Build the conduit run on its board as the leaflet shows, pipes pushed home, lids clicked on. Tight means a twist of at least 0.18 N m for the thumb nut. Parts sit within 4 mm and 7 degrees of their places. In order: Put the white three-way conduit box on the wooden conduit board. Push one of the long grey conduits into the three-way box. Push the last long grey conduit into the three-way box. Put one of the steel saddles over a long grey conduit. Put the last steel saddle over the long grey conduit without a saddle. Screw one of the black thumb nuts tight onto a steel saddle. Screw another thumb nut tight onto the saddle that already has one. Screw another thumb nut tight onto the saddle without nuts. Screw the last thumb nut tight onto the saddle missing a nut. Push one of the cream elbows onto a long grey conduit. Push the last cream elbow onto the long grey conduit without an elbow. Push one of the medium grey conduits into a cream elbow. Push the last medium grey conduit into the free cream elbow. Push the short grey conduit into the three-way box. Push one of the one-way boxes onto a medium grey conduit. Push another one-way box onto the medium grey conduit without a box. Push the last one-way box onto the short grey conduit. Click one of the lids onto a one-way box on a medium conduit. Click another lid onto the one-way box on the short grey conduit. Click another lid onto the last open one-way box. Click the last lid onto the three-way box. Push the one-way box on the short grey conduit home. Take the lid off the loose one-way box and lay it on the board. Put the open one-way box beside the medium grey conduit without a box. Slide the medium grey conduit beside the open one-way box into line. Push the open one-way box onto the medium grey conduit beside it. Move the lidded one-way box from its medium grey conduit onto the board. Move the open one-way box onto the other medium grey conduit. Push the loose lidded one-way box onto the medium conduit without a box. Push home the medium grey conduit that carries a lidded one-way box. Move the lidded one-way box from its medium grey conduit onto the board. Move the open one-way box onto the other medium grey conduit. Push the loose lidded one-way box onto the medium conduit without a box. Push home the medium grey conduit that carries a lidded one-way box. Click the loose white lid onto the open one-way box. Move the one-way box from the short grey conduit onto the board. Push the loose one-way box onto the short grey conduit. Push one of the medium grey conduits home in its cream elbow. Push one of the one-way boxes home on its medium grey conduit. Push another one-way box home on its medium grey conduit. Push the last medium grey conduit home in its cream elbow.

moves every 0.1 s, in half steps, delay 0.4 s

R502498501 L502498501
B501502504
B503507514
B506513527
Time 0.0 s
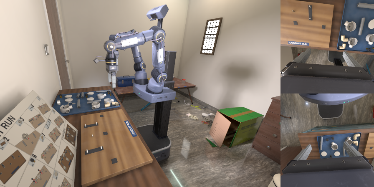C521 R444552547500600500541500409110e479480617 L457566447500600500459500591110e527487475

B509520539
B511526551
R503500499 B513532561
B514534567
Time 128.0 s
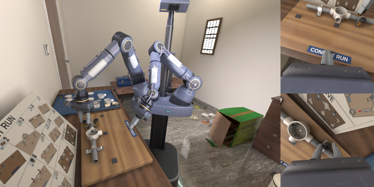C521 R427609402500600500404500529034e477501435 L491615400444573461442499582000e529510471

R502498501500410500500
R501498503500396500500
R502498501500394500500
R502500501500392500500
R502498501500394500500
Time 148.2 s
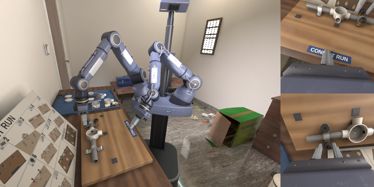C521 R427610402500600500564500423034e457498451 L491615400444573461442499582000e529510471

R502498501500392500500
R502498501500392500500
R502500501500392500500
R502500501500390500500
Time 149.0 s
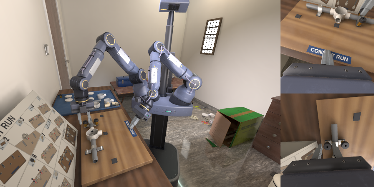C521 R426610402500600500574500567034e448501459 L491615400444573461442499582000e529510471

R503500499500398500489
R503500499500426500500
R502498501500466500500
R502498501500526500500
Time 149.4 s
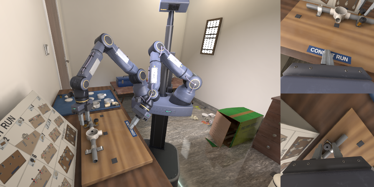C521 R426610402500600500512500599034e444503462 L491615400444573461442499582000e529510471

R502498501500580500495
R502498501500604500500
R502498501500606500500
R502498501499606502500
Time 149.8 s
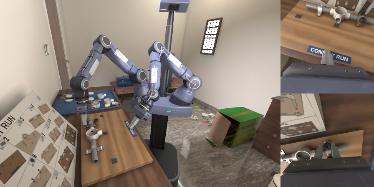C521 R427610402500600500478500597026e442504463 L491615400444573461442499582000e529510471

R502498501499606502500
R502498501500606500500
R502498501500606500500
R502498501500604500500
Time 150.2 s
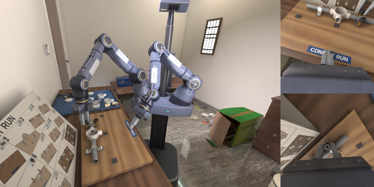C521 R427610402500600500544500590026e446502460 L491615400444573461442499582000e529510471

R502498501500604500500
R502498501500606500500
R502498501500604500500
R502498501500606500500
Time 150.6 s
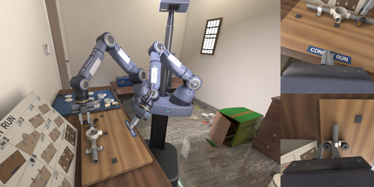C521 R427610402500600500598500522026e451500456 L491615400444573461442499582000e529510471

R502498501500606500500
R502498501500604500500
R502498501500604500500e517498486
R502498501500606500500
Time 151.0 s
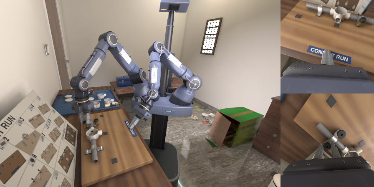C521 R427610402500600500589500454026e456499452 L491615400444573461442499582000e529510471

R502498501500606500500
R502498501500604500500
R502498501500606500500
R502498501499604502500
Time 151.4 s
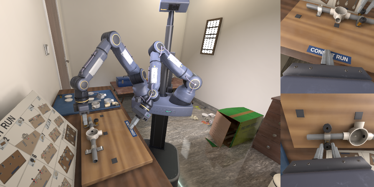C521 R427610402500600500530500405026e460498449 L491615400444573461442499582000e529510471

R502498501499600502490
R502498501500572500500
R502498501500544500500
R502498501500528500500
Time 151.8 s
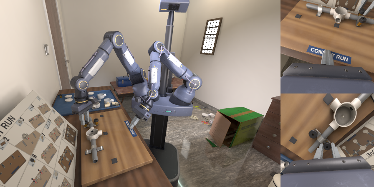C521 R427610402500600500445500417026e466498444 L491615400444573461442499582000e529510471

R502498501500526500500
R503498499500534500500
R502498501500544500500
R502498501500548500500
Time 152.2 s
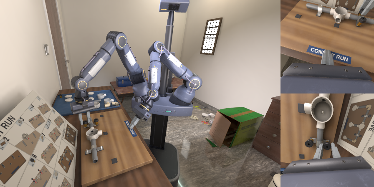C521 R426610402500600500418500442026e469498442 L491615400444573461442499582000e529510471

R502498501500544500500
R502498501500526500500
hold
hold
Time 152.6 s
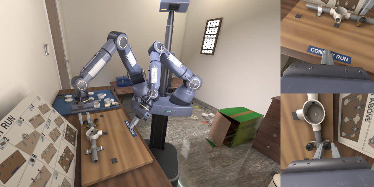C521 R427610402500600500406500465026e471499440 L491615400444573461442499582000e529510471

R502498501499504502510
R502498501499504502508
R502498501500502500500
hold
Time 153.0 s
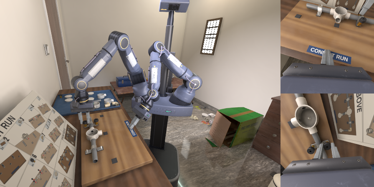C521 R427610402500600500402500479025e472499439 L491615400444573461442499582000e529510471

hold
hold
hold
hold
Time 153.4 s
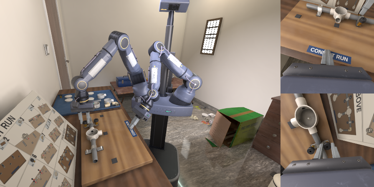C521 R426610402500600500402500480035e472499439 L491615400444573461442499582000e529510471

R501472503500498500500
R500448509500494500503
R491452529500478500500
R481472551502460501500
R473486572500444500500
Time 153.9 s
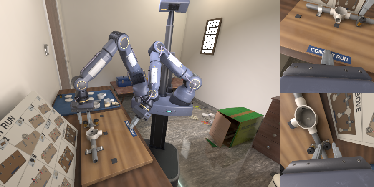C521 R427609402500600500402500481033e472498440 L491615400444573461442499582000e529510471

R469492583500434500500
R467494591500430500500
R467496589500430500500
R467496589502430501500
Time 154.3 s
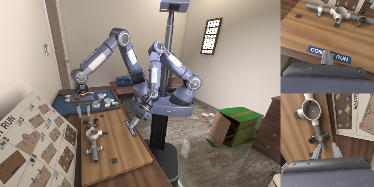C521 R423601412500600500411500455036e469492450 L491615400444573461442499582000e529510471

R467496591502428501500
R466494593500428500500
R466494593500428500500
R468496588502430501500
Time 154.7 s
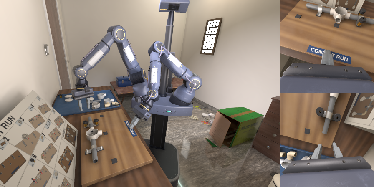C521 R415600432500600500446500416036e463488465 L491615400444573461442499582000e529510471

R466496588502428501500
R466496588500428500500
R467496591500428500500
R466494588502430501500
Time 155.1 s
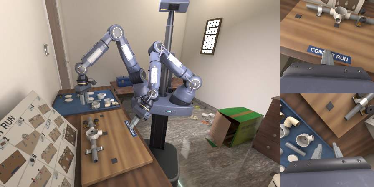C521 R409599449500600500490500400036e460487477 L491615400444573461442499582000e529510471

R467494587502428501500
R467496591500428500500
R467496591500428500500
R467496589502428501500
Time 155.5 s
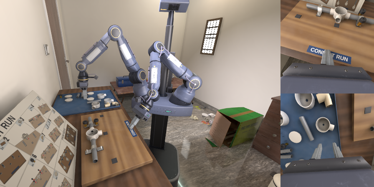C521 R402599469500600500542500409036e458487484 L491615400444573461442499582000e529510471

R467496587502428501500
R465496590502426501500
R466496588500428500500
R471500578500436500500
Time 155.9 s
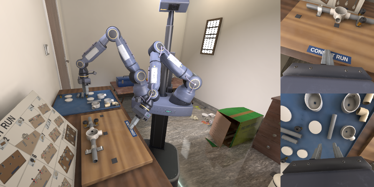C521 R393598491500600500586500449036e454489488 L491615400444573461442499582000e529510471

R475508566502446501500
R484532542502466501500
R494552519500484500500
R500546504499494502500
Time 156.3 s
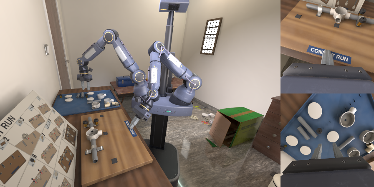C521 R387597508500600500600500493036e448493492 L491615400444573461442499582000e529510471

R501532503
R503516499
R503506499
R503502499
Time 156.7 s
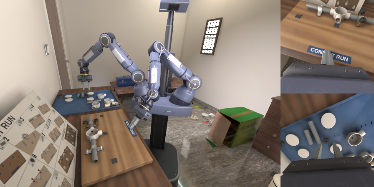C521 R384605516500600500599500515036e441498494 L491615400444573461442499582000e529510471

hold
hold
hold
R497514496501498498500
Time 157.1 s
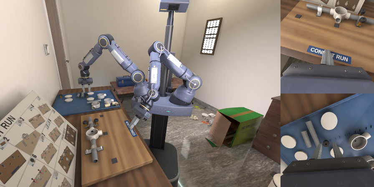C521 R384609516499600500599501515036e440499494 L491615400444573461442499582000e529510471

R492528493
R494526494
R501514498
R503506499
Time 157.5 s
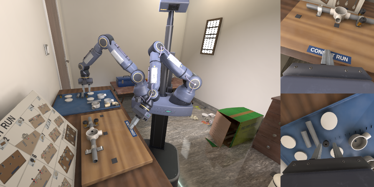C521 R384610516500600500599500516036e439500494 L491615400444573461442499582000e529510471

R503504499
hold
hold
R502498501500500500464
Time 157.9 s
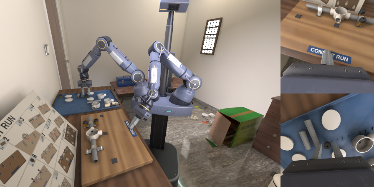C521 R383614515500600500599500516036e437503494 L491615400444573461442499582000e529510471

hold
hold
hold
hold
hold
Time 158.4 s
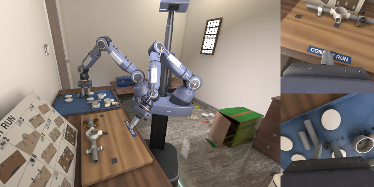C521 R383615516500600500599500516036e437503494 L491615400444573461442499582000e529510471

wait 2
R501470498
R502438496
R506416494500498500500
R510416485500494500500
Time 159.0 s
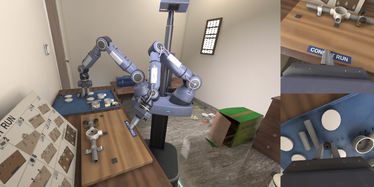C521 R383614516501600500599499516025e437503494 L491615400444573461442499582000e529510471

R520438463500484500500
R532466440500474500500
R542488423500468500500
R547494414500464500500
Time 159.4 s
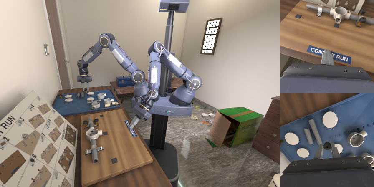C521 R384597513500600500598500520025e445496493 L491615400444573461442499582000e529510471

R548498412500464500500
R548498412500464500500
R549498410500462500500
R548496412500462500500
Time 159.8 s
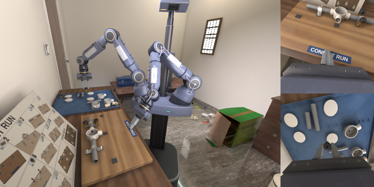C521 R393595496500600500590500543025e454489492 L491615400444573461442499582000e529510471

R550496411501464498500
R549498413499464497500
R549498410498462499500
R548498412500464500500
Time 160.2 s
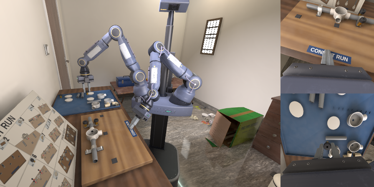C521 R401594479500600501576500564025e460485492 L491615400444573461442499582000e529510471

R550496411500462500500
R549496410498462499500
R548498412498464499500
R548498415500464500500
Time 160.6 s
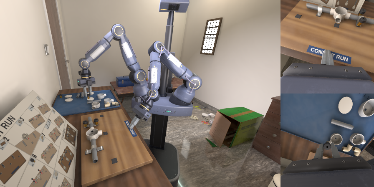C521 R412594457500600501553499585025e462485491 L491615400444573461442499582000e529510471

R550498411500462500500
R548498412498464499500
R548498412498464499500
R548496412500464500500
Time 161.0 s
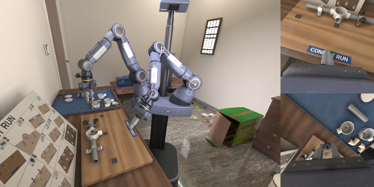C521 R422594438500600501527499596025e460486486 L491615400444573461442499582000e529510471

R548496412499462502500
R549496413497462501500
R549498413498462499500
R549498413500464500500
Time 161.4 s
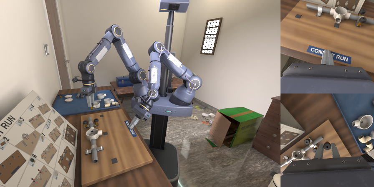C521 R431593421500600501503499600025e457488478 L491615400444573461442499582000e529510471

R548498412500464500500
R550496411500462500500
R549496413500462500500
R549498413498462499500
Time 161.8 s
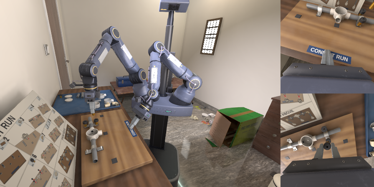C521 R442593399500600501472499596025e454493466 L491615400444573461442499582000e529510471

R548498412497462501500
R548498412497464501500
R545502422500468500500
R539510432500470500500
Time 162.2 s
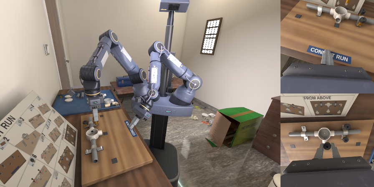C521 R451593380500600501445500584025e454500452 L491615400444573461442499582000e529510471

R527532455498480499500
R514552478497490501500
R506548494
R504530500500500500500
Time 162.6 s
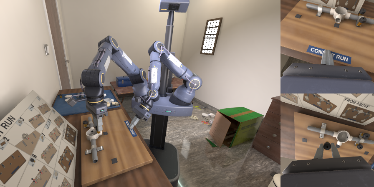C521 R460595363500600501427500569025e457509438 L491615400444573461442499582000e529510471

R501516503
R502508501
R502502501
hold
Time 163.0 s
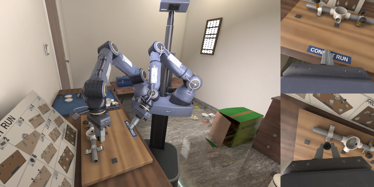C521 R461603361500600500426500567025e458514433 L491615400444573461442499582000e529510471

hold
hold
hold
R504508502
R503518504
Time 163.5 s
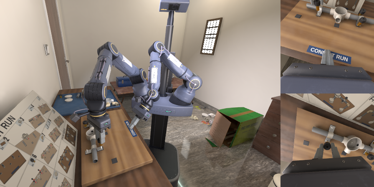C521 R460604361500600500426500567025e457515433 L491615400444573461442499582000e529510471

R501518503
R500514500
R502510501
R502504501
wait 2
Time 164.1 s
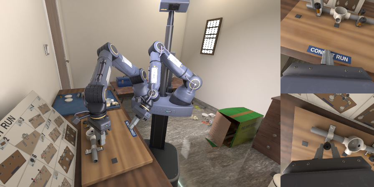C521 R461608362500600500426500567025e457516432 L491615400444573461442499582000e529510471

R502502501499546502500
R502502501499590502500
R502502501500610500500
R502502501500612500500
R502502501500612500500
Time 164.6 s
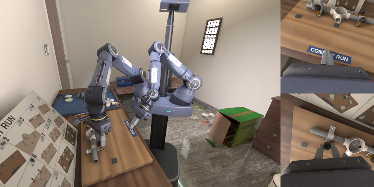C521 R461609362500600500435500576025e458516432 L491615400444573461442499582000e529510471

R502502501500610500500
R502502501500612500500
R502502501500612500500
R502502501502612501500
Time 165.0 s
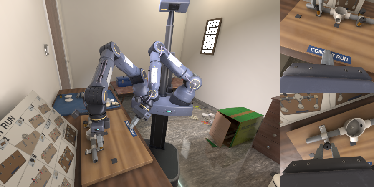C521 R460609362500600500510500599025e462513431 L491615400444573461442499582000e529510471

R502502501502610501500
R502502501500612500500
R502502501500610500500
R502502501500612500500
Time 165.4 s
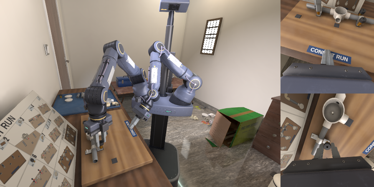C521 R461609362500600500573500568025e468511429 L491615400444573461442499582000e529510471

R502502501500610500500
R502502501500612500500
R502502501500610500500
R502502501500610500500
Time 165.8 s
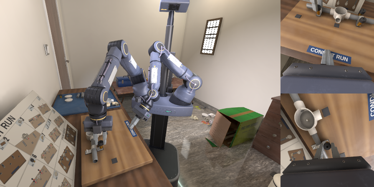C521 R461609362500600500600500493025e474510428 L491615400444573461442499582000e529510471

R502502501500612500500
R502502501500610500500
R502502501500612500500
R502502501500612500500
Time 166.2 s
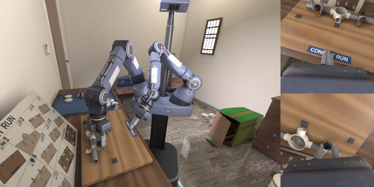C521 R461609362500600500554500416025e481509426 L491615400444573461442499582000e529510471

R502502501500610500500
R502502501502608501500
R502502501502610501500
R502502501500612500500e539514487
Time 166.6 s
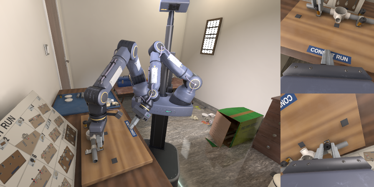C521 R461609362500600500485500401025e487510424 L491615400444573461442499582000e529510471

R502502501500606500510
R502502501500578500508
R502502501500544500500
R502502501500520500500
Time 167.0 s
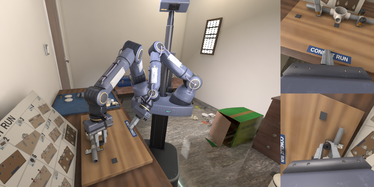C521 R461609362500600500418500443025e494512421 L491615400444573461442499582000e529510471

hold
hold
hold
hold
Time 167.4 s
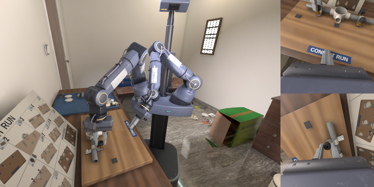C521 R461609362500600500401500488029e498514420 L491615400444573461442499582000e529510471

hold
R502498501500456500500
R502498501500410500500
R502498501500392500500
R502498501500392500500
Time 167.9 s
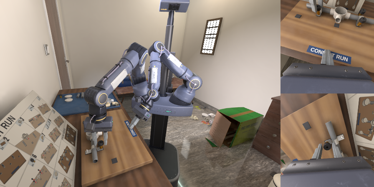C521 R461609362500600500401500486033e498514420 L491615400444573461442499582000e529510471

R502498501500390500500
R502498501500390500500
R502500501500394500500
R502498501500394500500
